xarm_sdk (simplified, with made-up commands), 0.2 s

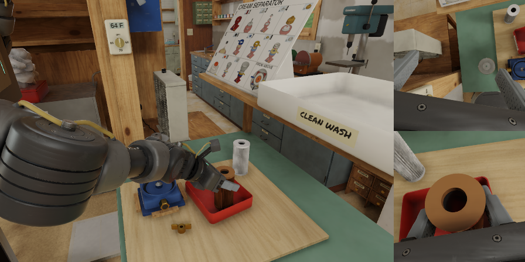R 683 -308 98, 80 8 -60, 10 -100 0, 57. L 563 25 605, 49 15 -86, -33 -88 -34, 110. Base. Camera 397 -792 521, 34 84 -42, 92 -38 -3
right.set_servo_cartesian([683.3, -308.2, 98.1, -179.9, -53.3, 5.6])
right.set_gripper_position(437)
left.set_servo_cartesian([562.7, 24.9, 604.8, -158.5, -22.4, -29.3])
left.set_gripper_position(850)
base.move(0.0, 0.0, 0.0)

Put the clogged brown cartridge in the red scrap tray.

right.set_servo_cartesian([683.4, -308.3, 97.9, -179.9, -53.2, 5.6])
right.set_gripper_position(630)
left.set_servo_cartesian([562.9, 24.9, 604.7, -158.5, -22.4, -29.3])
